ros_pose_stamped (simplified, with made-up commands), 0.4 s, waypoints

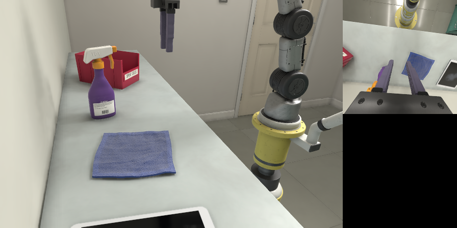R 392 -93 238, 0 0 -100, 5 100 0, 36. Camera 652 556 374, -36 -82 -45, -92 38 3
pose: {position: {x: 0.3917, y: -0.0931, z: 0.2382}, orientation: {x: -0.023, y: -1.000, z: 0.001, w: 0.000}}
gripper: {position: 0.0362}

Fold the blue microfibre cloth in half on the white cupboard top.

pose: {position: {x: 0.4674, y: -0.0519, z: 0.1208}, orientation: {x: -0.113, y: -0.994, z: 0.000, w: 0.000}}
